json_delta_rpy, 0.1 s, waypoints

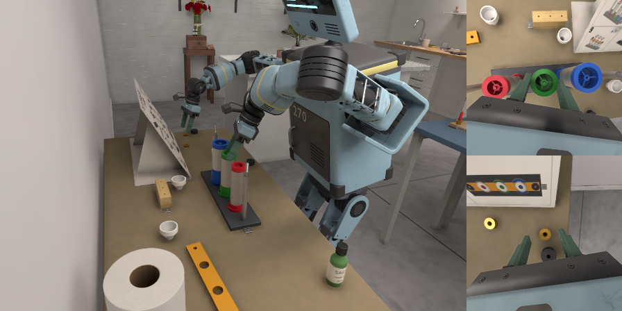R 427 -531 934, 29 7 -96, 23 -97 0, 55. L 396 41 1063, 42 -12 -90, -28 -96 0, 50. Base. Camera 706 910 1513, -31 -84 -45, -94 33 4

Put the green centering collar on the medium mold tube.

{"right": {"position": {"x": 0.5, "y": -0.6, "z": 0.1}}, "left": {"position": {"x": 0.0, "y": 0.3, "z": -1.2}, "rotation": {"roll": 0.2, "pitch": -0.1, "yaw": -0.5}, "grip": 0.58}, "base": {"forward": -0.6, "left": -0.1, "turn_left": 0.0}}
